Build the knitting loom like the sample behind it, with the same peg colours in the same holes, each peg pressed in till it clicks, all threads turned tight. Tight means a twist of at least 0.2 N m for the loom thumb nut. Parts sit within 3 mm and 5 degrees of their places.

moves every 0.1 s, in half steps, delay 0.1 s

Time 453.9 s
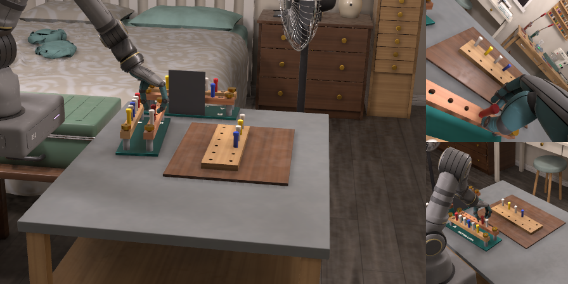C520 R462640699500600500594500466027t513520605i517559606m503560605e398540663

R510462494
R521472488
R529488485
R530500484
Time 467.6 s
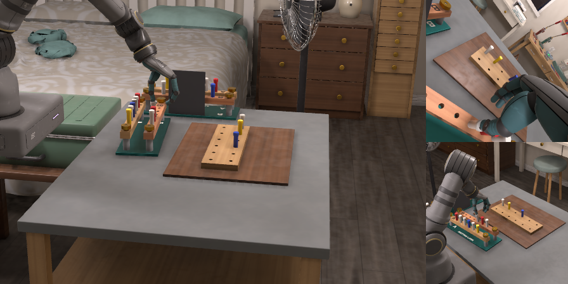C520 R467637706491599494597507476032t512515604i518560605m504559605e405544663

Rt500508500
hold
R500530491t501509500
R500532491t501510499
hold
Rt501511499
R500532491t501512499
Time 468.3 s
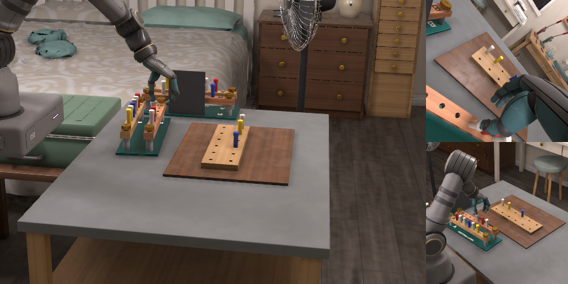C520 R467637706490599494597508476031t512516604i518560605m504559605e405545663

hold
R500532491495500496500t502513499
R500528491t502514499
R500510491
R501490489t502514499e487492498
R509480491t502514499
R519474494498500495500t501509499
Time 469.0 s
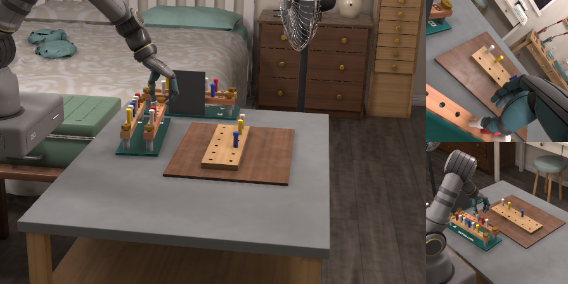C520 R467637706490599494597509476025t513522604i518560605m504559605e404544663

R546480498t500499500
R575494497503500495500t499492501
R604510497504500495500t499490501
R620520496505500494500t499492501
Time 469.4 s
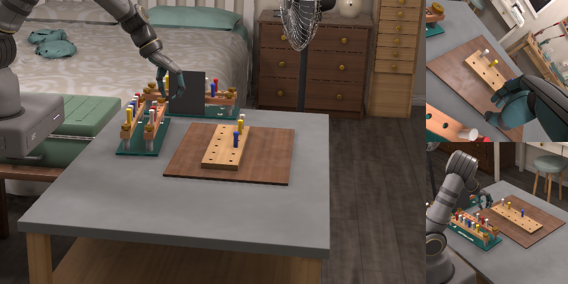C520 R473634705492599493597506476020t514527604i518560605m504559605e406546662

R629524496505500494500e572574502
R633528496506500492500e570582508
R634530495506500492500e567588513
R630530495506500492500e560592523
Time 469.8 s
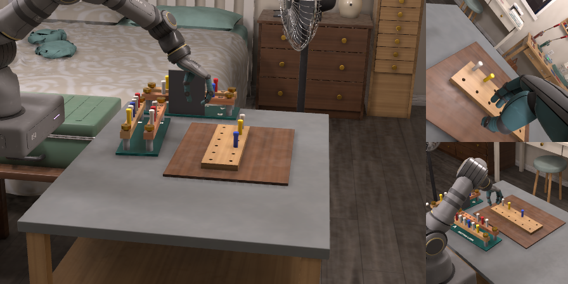C520 R494637705495600496597504476027t513520605i518560605m504559605e417557662

R614528496e548586526
R594526495504500493500e540578528
R571522497
R550518498503500495500
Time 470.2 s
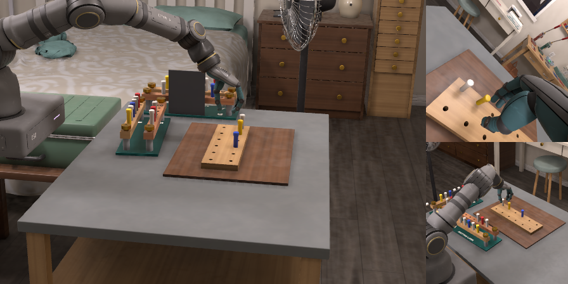C520 R513642705498600499597502476027t513520605i518560605m504559605e426571666

R532514498
R518510500
hold
R503502499
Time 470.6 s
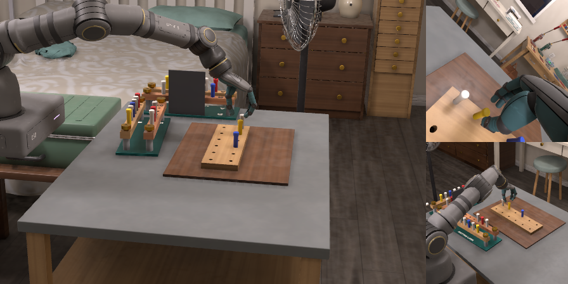C520 R520645705500600500597500476027t513520605i518560605m504559605e429578669

hold
hold
R500510496t500504500i500497500m500497500
R500524496t500507500i500495500m500495500
R500536496i500495500
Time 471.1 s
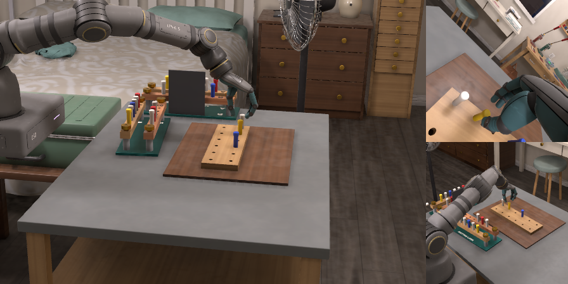C520 R520645705500600500597500476026t513520605i518559605m504559605e429578670

R499540497t500505500i500495500m500495500
R501534498t500505500i500495500m500495500
R498526499t500505500i500495500m500495500
Rt500505500i500495500m500495500
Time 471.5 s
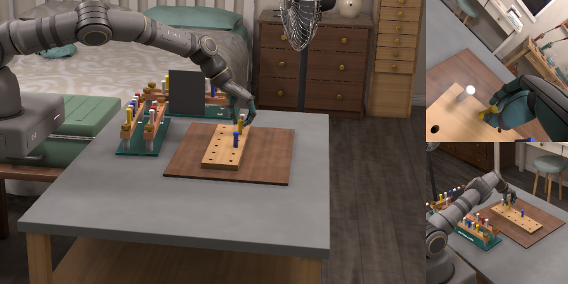C520 R520652704500600500597500476013t513527605i518553605m504553605e429581670

Rt500506500i500495500m500495500
Rt500501500m500495500
R501500498t500504498i500497499m500499499
Rt500509497i499496498m500498498
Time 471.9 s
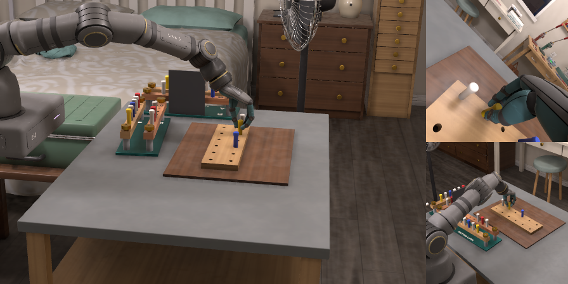C520 R520653704500600500597500476006t513530606i518549606m504548606e430582670

Rt501514495i499494497m500498498
Rt501512496
R499496497i500493497m500496498
R499482497
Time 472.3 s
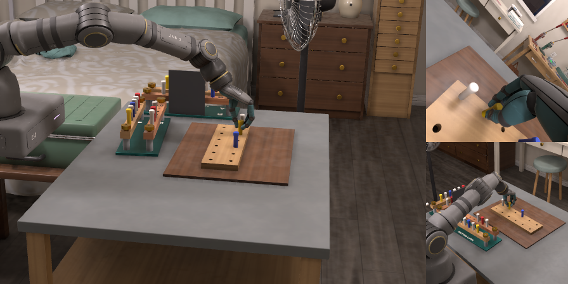C520 R520653704500600500597500476004t513532604i517548605m504549605e430582670

R496466498
R480458504500498500500
R456460507
R425466512500496500500e472426466
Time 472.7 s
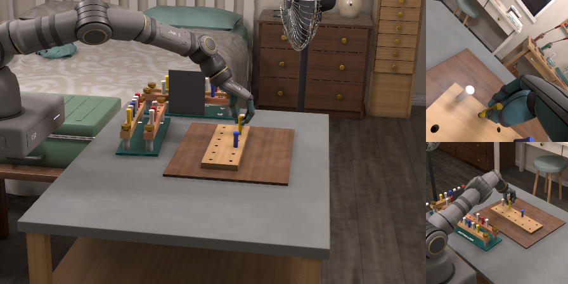C520 R520649704500600500597500476004t513532604i518548605m503549605e429579670

R400468513500496500500
R380470517502494501500
R370470519502494501500
R367472522499494502500
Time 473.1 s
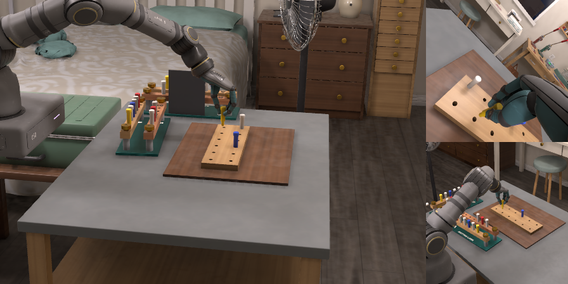C520 R506644707501600500598499478004t513532604i518548605m503549605e423565664

R365474521499494502500e435420492
R367476522499494502500e433428496
R372478520499494502500
R387482518499494502500
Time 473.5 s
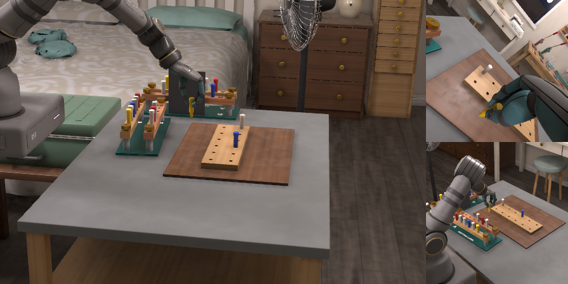C520 R484640711501600500598499482004t513532604i518548605m503549605e412551663

R405486516
R428492511501496503500
R447496508
R467500504
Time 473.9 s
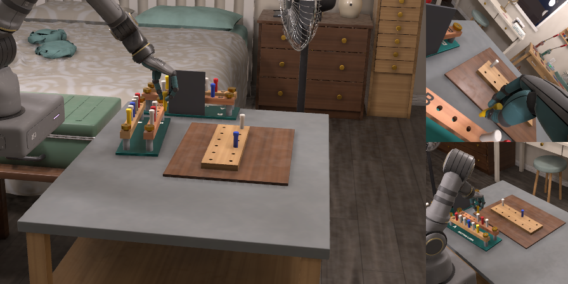C520 R467637713500600500599500485004t513532604i518548605m503549605e403543665

R481502502
hold
hold
hold
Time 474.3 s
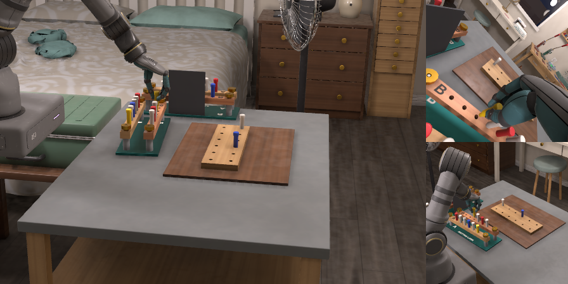C520 R463637714500600500599500485004t513532604i518548605m503549605e400542665

hold
R501500498
R500502500
R500504500
R500508500
R499510497
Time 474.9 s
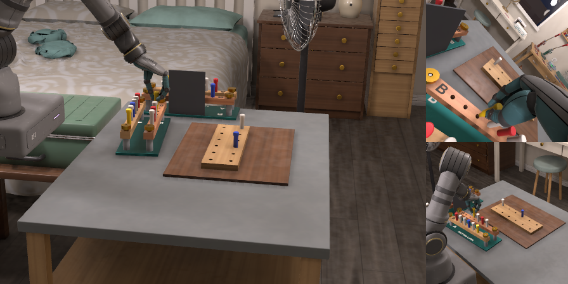C520 R463638714500600500599501485004t513532604i518548605m503549605e401542665

R499512497
R499512497
R501512498
R501512498
